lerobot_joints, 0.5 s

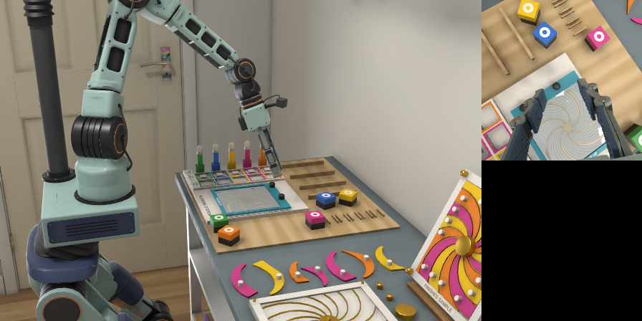R joints -63 26 -52 118 2 32 32, 498 61 125, 29 -26 -92, -33 -93 16, 56. Torso joints 304. Base. Camera -2 -1375 747, 25 90 -37, 96 -27 0
{"j1.pos": -62.7, "j2.pos": 26.2, "j3.pos": -52.0, "j4.pos": 118.3, "j5.pos": 2.0, "j6.pos": 32.2, "j7.pos": 32.1, "grip.pos": 40, "t1.pos": 304.0, "forward.pos": 0.0, "left.pos": 0.0, "turn_left.pos": 0.0}

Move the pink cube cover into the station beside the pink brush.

{"j1.pos": -24.3, "j2.pos": 35.7, "j3.pos": -41.2, "j4.pos": 98.4, "j5.pos": 26.7, "j6.pos": 52.4, "j7.pos": -26.1, "grip.pos": 40, "t1.pos": 304.7, "forward.pos": 0.0, "left.pos": 0.0, "turn_left.pos": 0.0}
